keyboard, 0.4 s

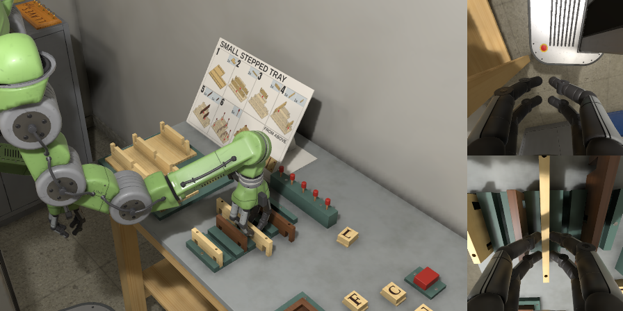R 40 1126 1172, 0 100 0, 77 0 64, 10, tips 18 -12 148, 18 14 147, -18 13 148, -18 -12 148. L -510 1350 1390, 0 100 0, -91 0 -41, 9, tips 18 13 147, 18 -12 146, -18 -12 147, -18 13 146. Base. Camera 1980, 0 61 79, 100 0 0

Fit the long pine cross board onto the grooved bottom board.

R> d1 r6 x10 thumb 0 16 -8 index 0 -21 -12 middle 0 -22 -12 ring 0 19 -11
